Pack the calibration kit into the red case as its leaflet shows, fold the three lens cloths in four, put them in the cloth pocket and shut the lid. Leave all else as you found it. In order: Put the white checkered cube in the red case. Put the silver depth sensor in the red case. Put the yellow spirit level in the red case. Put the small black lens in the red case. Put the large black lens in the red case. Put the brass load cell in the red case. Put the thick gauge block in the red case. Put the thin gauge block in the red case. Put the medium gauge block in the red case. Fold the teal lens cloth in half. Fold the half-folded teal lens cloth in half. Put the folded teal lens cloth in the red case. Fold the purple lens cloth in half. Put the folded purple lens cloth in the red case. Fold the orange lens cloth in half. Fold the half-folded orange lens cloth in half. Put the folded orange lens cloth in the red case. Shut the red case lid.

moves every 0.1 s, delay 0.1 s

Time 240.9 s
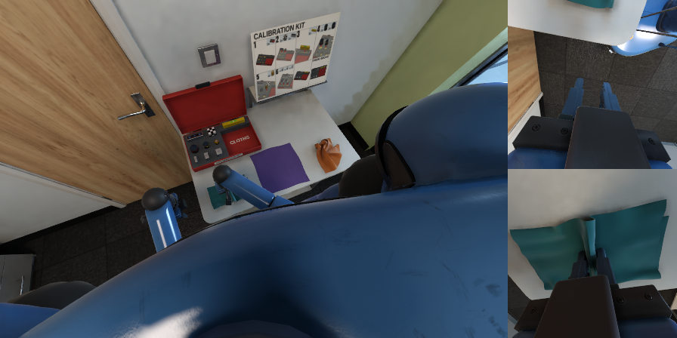C566 R467716314500600500593500537015e535651272 L420694284500600500536500407030e449650211 E478566

R501501500500500500497
hold
R500502499500500500497
hold
R500502500500500499497
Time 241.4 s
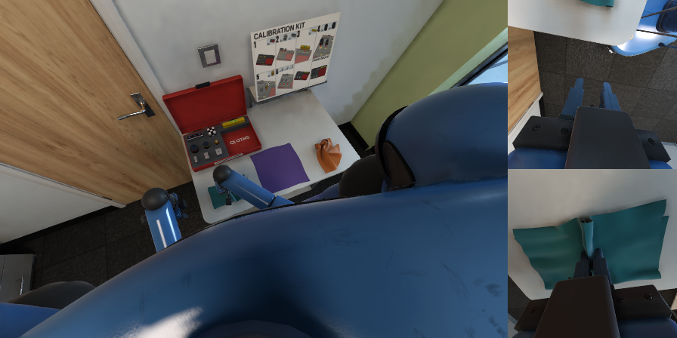C566 R467716314500600500593500537010e535651272 L420694284500600500536500407030e449650211 E478566

hold
R500502500500500500497
hold
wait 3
R500501500500500500507
hold
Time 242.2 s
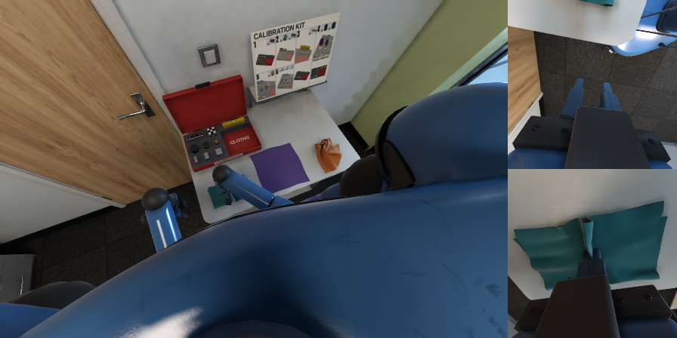C566 R467716314501600500593499537003e534651272 L420694284500600500536500407030e449650211 E478566

R500502500
hold
hold
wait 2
R500497500500500500506
R501494500
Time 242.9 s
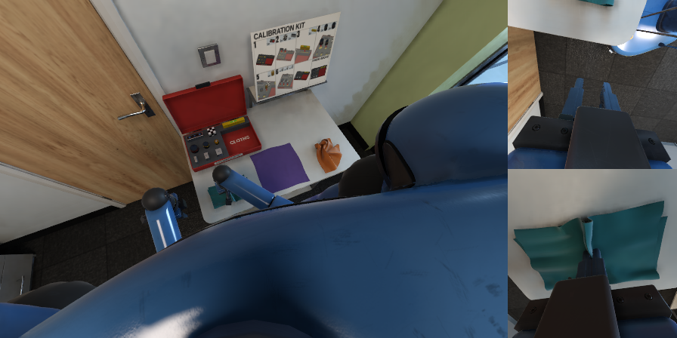C566 R467715314501600500593499537003e535651272 L420694284500600500536500407030e449650211 E478566

R501491500
R500489500
R500485501
R500482501
R500480501499500500500
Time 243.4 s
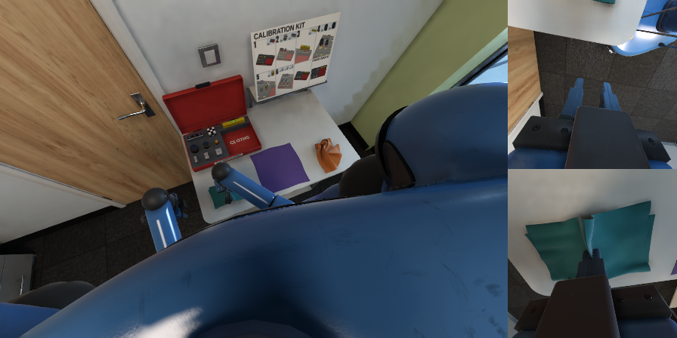C566 R467708314500600500593499537003e535651272 L420694284500600500536500407030e449650211 E478566

R499478501
R500477502
R501476504500500500500
R503477508
R504478511500500501500
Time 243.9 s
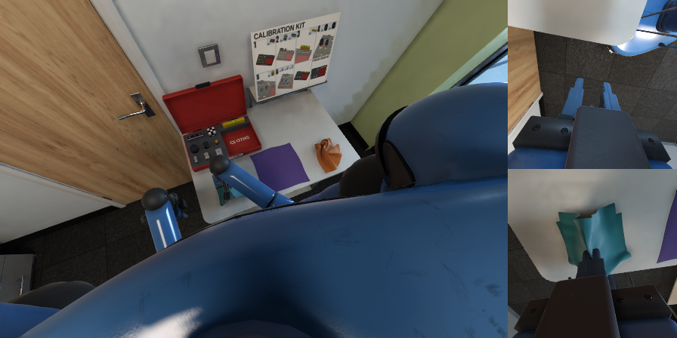C566 R468696316500600500593500537003e534650273 L420694284500600500536500407030e449650211 E478566

R506481514
R508484517501500500500
R509488520501500500500
R509491521501500501500
R510492522502500501500
